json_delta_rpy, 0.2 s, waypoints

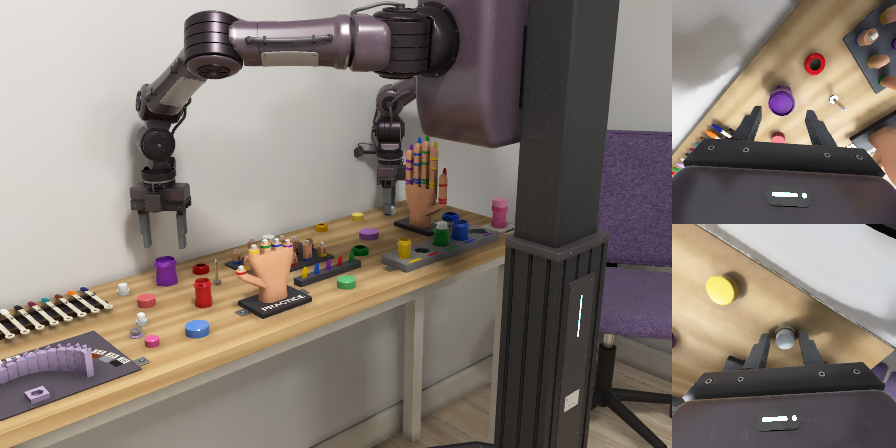R 539 -220 782, 0 -1 -100, 56 -83 0, 42. L 516 451 851, 0 -1 -100, -75 -66 1, 63. Base. Camera -810 1126 1364, 72 -62 -31, -65 -76 -1

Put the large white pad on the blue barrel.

{"right": {"position": {"x": 0.0, "y": -0.5, "z": 0.9}, "rotation": {"roll": 0.0, "pitch": -0.1, "yaw": 0.0}}, "left": {"position": {"x": 1.2, "y": 4.2, "z": -11.0}, "rotation": {"roll": 0.7, "pitch": 0.2, "yaw": 0.0}}, "base": {"forward": -0.5, "left": -0.4, "turn_left": 0.0}}
